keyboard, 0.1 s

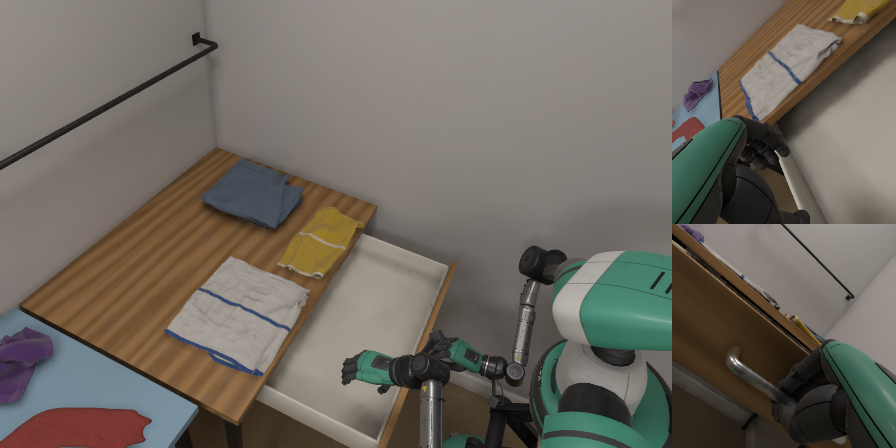R 391 1202 754, -58 76 31, -69 -65 31, 0, tips 14 43 122, 20 53 125, 4 50 125, -13 56 122, -28 59 110. L 164 1014 576, -8 100 5, 85 9 -52, 58, tips 15 -10 124, 21 -83 125, 4 -83 125, -12 -84 122, -28 -86 109. Base. Camera 1952, 6 67 74, 100 -9 0

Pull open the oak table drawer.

R> d1 s1
